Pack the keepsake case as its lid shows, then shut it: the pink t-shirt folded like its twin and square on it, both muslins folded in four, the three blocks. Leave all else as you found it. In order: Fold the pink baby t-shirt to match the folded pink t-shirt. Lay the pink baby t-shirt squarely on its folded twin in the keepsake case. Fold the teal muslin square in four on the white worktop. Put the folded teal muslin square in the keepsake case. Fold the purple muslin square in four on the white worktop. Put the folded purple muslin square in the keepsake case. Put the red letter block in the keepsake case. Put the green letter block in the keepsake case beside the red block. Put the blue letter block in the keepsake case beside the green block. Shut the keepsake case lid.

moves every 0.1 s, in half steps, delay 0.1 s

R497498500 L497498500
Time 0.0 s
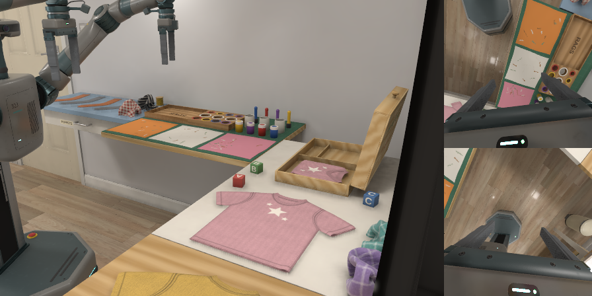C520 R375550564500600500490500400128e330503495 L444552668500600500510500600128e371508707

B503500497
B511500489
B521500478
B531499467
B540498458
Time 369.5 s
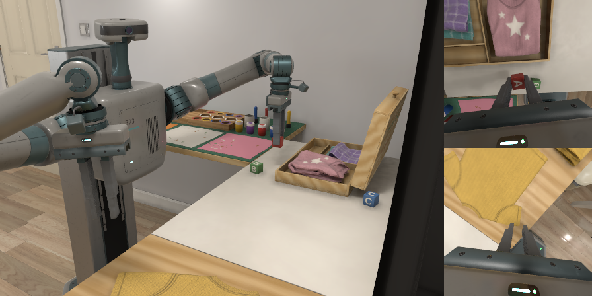C520 R442595417507600496400507502024e361563407 L553613582500600499456499410033e542555666

L576500575501504498500
L580500577501504498500
L585502581501504498500e480526537
L586502582501504498500e480520533
L588502583501506498500e484516525
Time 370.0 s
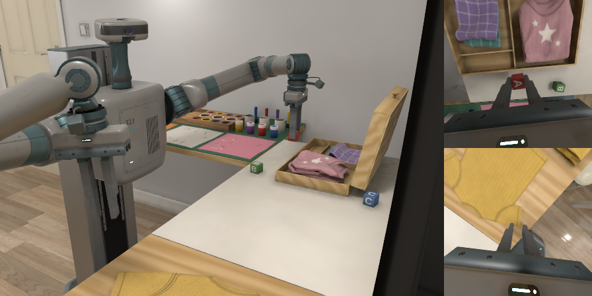C520 R442595417507600496400507502024e361563407 L571613598500600499453499412033e537562675

L585504581
L582506577501504498500
L576506572501504498500
L568508566501506498500
L556508555
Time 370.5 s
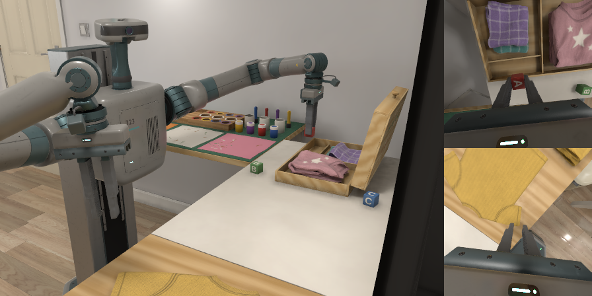C520 R442595417507600496400507502024e362564407 L589615615499600500450499413033e535565679

L545510544501504498500
L535514534
L528522526
L520530520
L514536515
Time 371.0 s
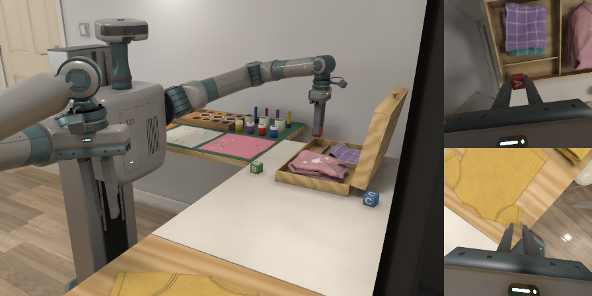C520 R442595417507600496400507502024e362564407 L597619622500600500448500414033e536567679

L506528509
L502514504
hold
hold
hold
hold
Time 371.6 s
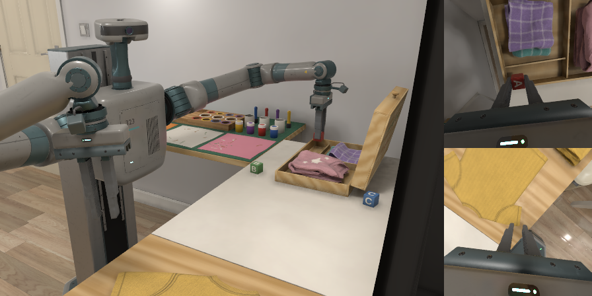C520 R442595417507600496400507502024e362564407 L598623623500600500448500414033e535569680

hold
L497498498
hold
hold
L497496500
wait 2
L500514500e501498498
L501530498
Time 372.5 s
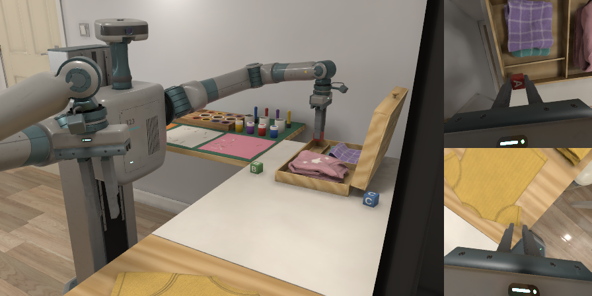C520 R442595417507600496400507502024e362564407 L598623623500600500448500414033e535569680

L501538498
L500534500498502499500
L499528502
L499522502
L498518499
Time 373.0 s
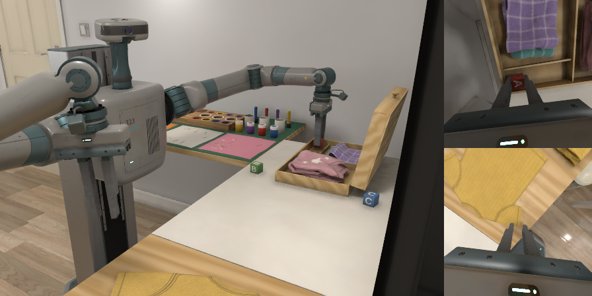C520 R442595417507600496400507502024e361563407 L598631623500600499448500415033e535570680

L498514499
hold
L499502502
hold
hold
hold
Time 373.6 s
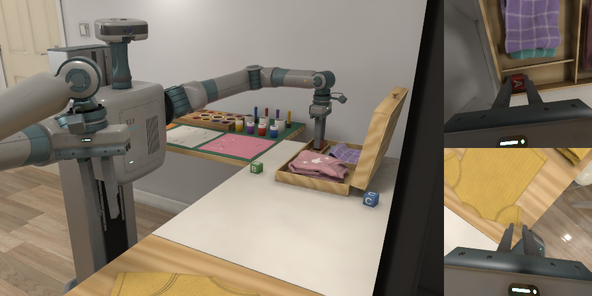C520 R442595417507600496400507502024e361563407 L598633623500600499448500415033e535571680

hold
L499500502500500500510
L499500502500500500508
hold
L498496499
L498490499
L498480499
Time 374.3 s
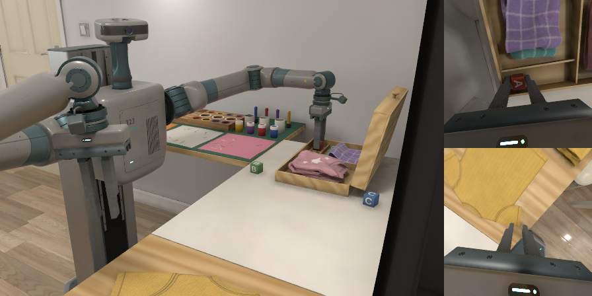C520 R442595417507600496400507502024e362563407 L598633623500600499448500415041e535571680

L497466500
L497450500
L496442499
L496440499
L489448494500500500503
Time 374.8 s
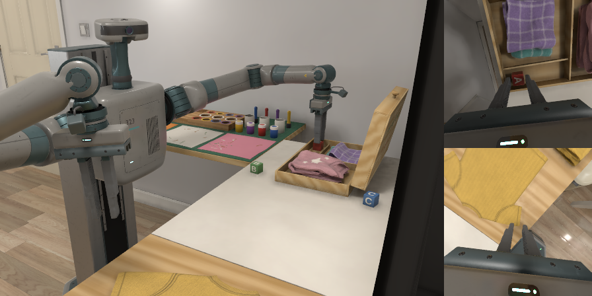C520 R442595417507600496400507502024e361563407 L598624623500600499448500415041e535569680

L481460488e502480494
L465468476502504501500
L449472462
L430476447500504500504
L416478435500504500500
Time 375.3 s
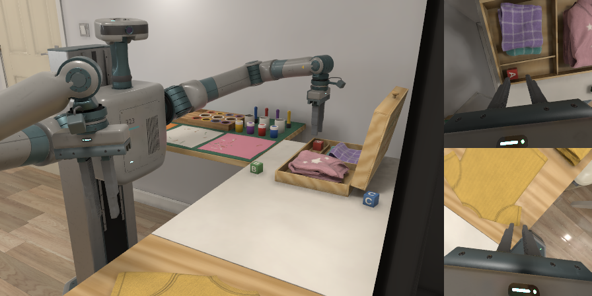C520 R442595417507600496400507502024e361563407 L592617618500600500446500416048e535566679

L404480428500506500500
L399480422
L395484419499504502504e511474478
L397490421499504502500
L399494425499506502500
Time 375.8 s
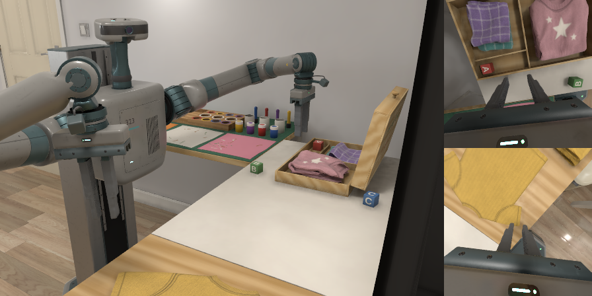C520 R442595417507600496400507502024e361563407 L571613602501600500443501417052e536562677

L404500428499506502500
L407504431499506502500
L407508431499506502500
L406512429499506502503e526468449
L406516429499506502500e527464440
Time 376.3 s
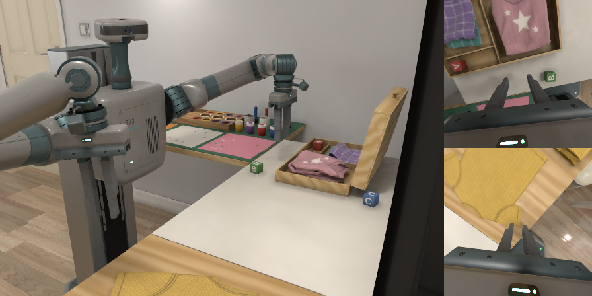C520 R442595417507600496400507502024e362563407 L551614586501600500440501420052e541557668

L404520428499506502503e530464433
L402524427498506503500e532464424
L418522439
L449514464
L478506486
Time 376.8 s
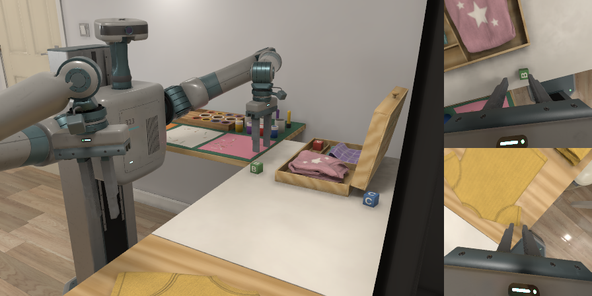C520 R442595417507600496400507502024e361563407 L531618571501600500437501422056e547549654

hold
hold
hold
hold
hold
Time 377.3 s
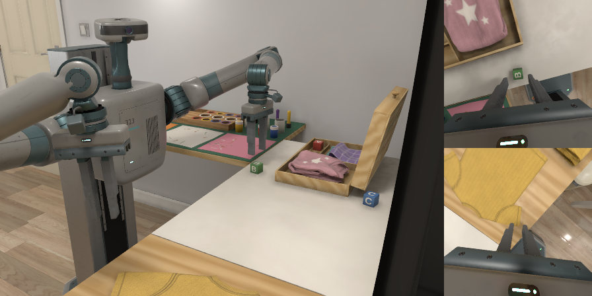C520 R442595417507600496400507502024e361563407 L530619570500600499437500422056e547549654

L500520500500502500500
L502540501500502500497
L502556501
L502558501500502500500
L500558500
L500556500
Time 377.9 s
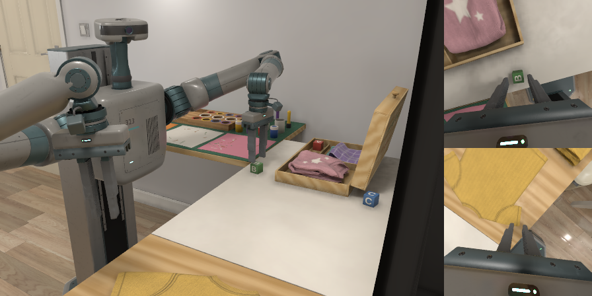C520 R442595417507600496400507502024e361563407 L531628570500600500436500423053e549555653

L499540502
hold
L499504502
L499498502498502499460
L499498502500502500460
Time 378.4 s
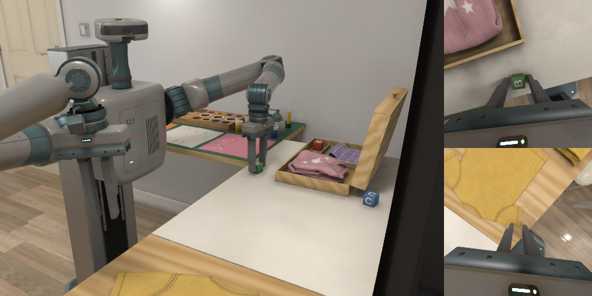C520 R442595417507600496400507502024e361563407 L531635570500600500436500424051e550558652

L499498502500500500464
hold
hold
hold
L502472501e494480501
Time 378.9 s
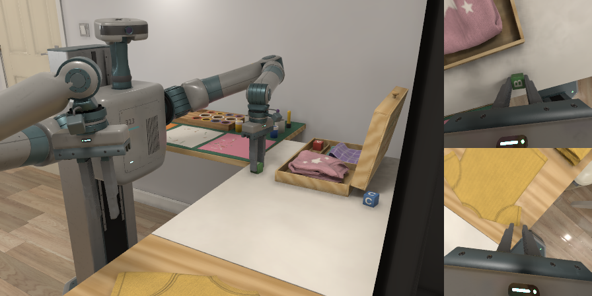C520 R442595417507600496400507502024e361563407 L530635570500600500435500424033e550558652

L503444502500498500500
L506430505
L508434509500496500500
L521446516500496500500
L534456525500496500500
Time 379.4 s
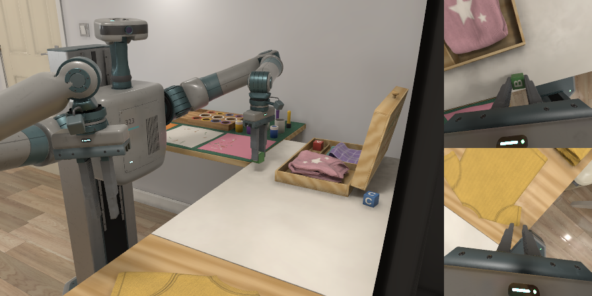C520 R442595417507600496400507502024e361563407 L533622571500600500437500422033e547552655

L554464541500494500500
L575468554
L592474567501494498500e472522561
L600478573501494498500e471524558
L602482574501494498500e474526551
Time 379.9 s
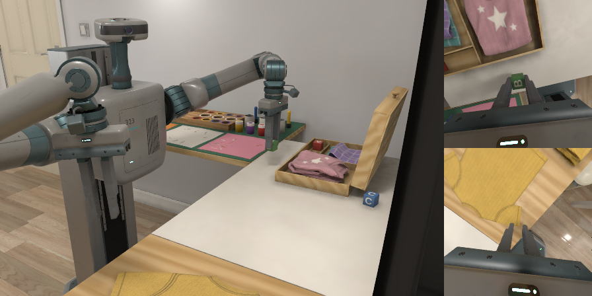C520 R442595417507600496400507502024e361563407 L549616582499600499440499420033e542556667

L599488571501494498500e479524542
L594494568501494498500
L591498565501494498500
L592502564501494498500
L593504562501494498500
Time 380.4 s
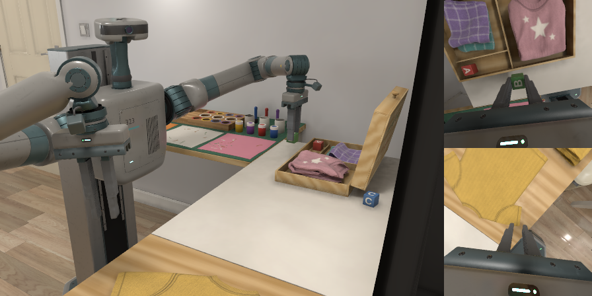C520 R442595417507600496400507502024e361563407 L570615597499600499444499417033e538562675

L590506560502494497500
L581506555502494497500
L568508549500494497500
L554510538500494497500
L540518527e500502500
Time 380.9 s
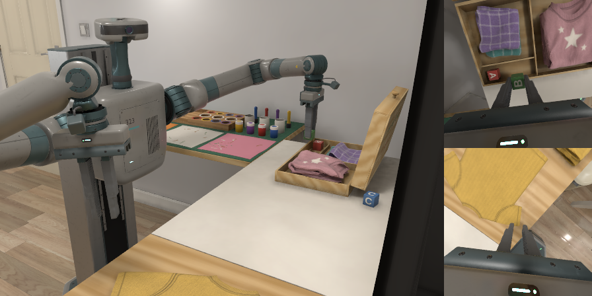C520 R442595417507600496400507502024e361563407 L587616608499600499448499415033e537565676

L526528519
L516538512
L510546510
L505552506
L500554503
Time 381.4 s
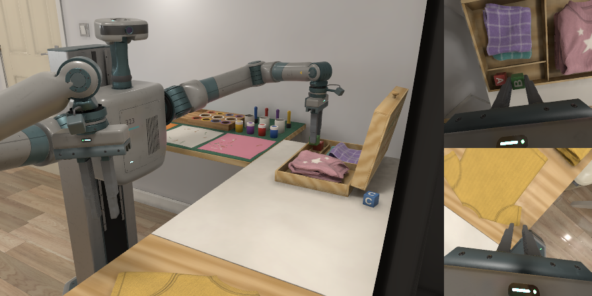C520 R442595417507600496400507502024e361563407 L591625611500600500448500414033e537567677

L499544502
L499534502
L497520500
L498514499
hold
